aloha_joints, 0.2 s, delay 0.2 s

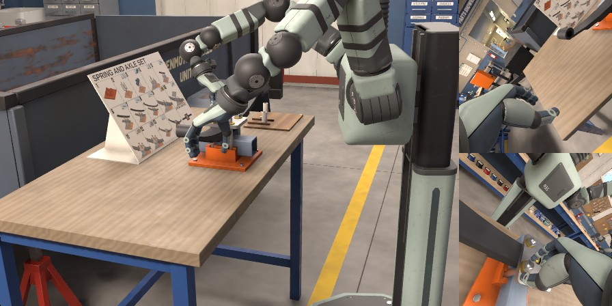R joints 130 17 26 78 3 -84 -130, 477 -139 943, -3 2 -100, -77 64 4, 16, tips 12 19 105, 13 60 106, 5 36 62, -8 34 55. L joints 168 10 -44 116 -36 -22 -37, 433 380 998, 0 0 -100, -97 25 0, 40, tips 37 -22 103, 17 -75 105, 6 -75 107, -11 -74 102. Torso joints 633. Base. Camera 278 1467 1388, 10 -94 -34, -99 -10 -3
[2.928, 0.170, -0.772, 2.033, -0.632, -0.385, -0.654, 0.50, 0.037, -0.022, 0.103, 0.017, -0.075, 0.105, 0.006, -0.075, 0.107, -0.011, -0.074, 0.102, 2.276, 0.296, 0.460, 1.362, 0.046, -1.467, -2.263, 0.20, 0.012, 0.019, 0.105, 0.013, 0.060, 0.106, 0.005, 0.036, 0.062, -0.008, 0.034, 0.055, 0.633, 0.000, 0.000, 0.000]

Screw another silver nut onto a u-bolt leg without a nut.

[2.927, 0.171, -0.772, 2.032, -0.632, -0.386, -0.654, 0.50, 0.037, -0.022, 0.103, 0.016, -0.074, 0.105, 0.006, -0.074, 0.107, -0.011, -0.075, 0.103, 2.271, 0.279, 0.449, 1.348, 0.031, -1.487, -2.281, 0.15, 0.012, 0.023, 0.105, 0.013, 0.054, 0.106, 0.005, 0.036, 0.063, -0.008, 0.033, 0.055, 0.633, 0.000, 0.000, 0.000]
